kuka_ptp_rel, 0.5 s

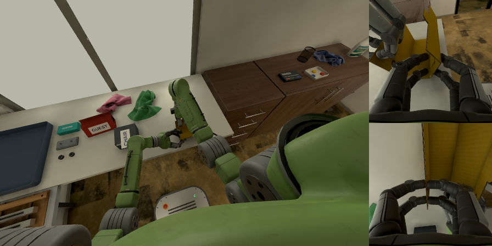R joints -8 -4 61 48 125 143 -48, 504 -132 72, -9 0 -100, -100 -1 9, 0, tips 18 -13 129, 18 1 127, -18 1 127, -18 -13 129. L joints -14 -24 47 65 86 -84 20, 423 -107 45, 8 -88 -46, -98 0 -17, 17, tips 19 21 147, 18 -11 147, -18 -12 147, -18 13 147. Torso joints 722. Base. Head -18 58. Camera 97 -21 754, 50 -16 -85, -30 -95 0

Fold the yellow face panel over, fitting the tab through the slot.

L: PTP_REL {A1 0.25, A2 0.61, A3 0.17, A4 -0.81, A5 0.43, A6 -1.02, A7 1.24}
L: GRIP(0.0)
L: SET_thumb({thumb_x 0.0, thumb_y -10.5, thumb_z -3.9})
L: SET_index({index_x 0.0, index_y 14.5, index_z -6.8})
L: SET_middle({middle_x 0.0, middle_y 14.5, middle_z -6.8})
L: SET_ring({ring_x 0.0, ring_y -12.1, ring_z -6.5})
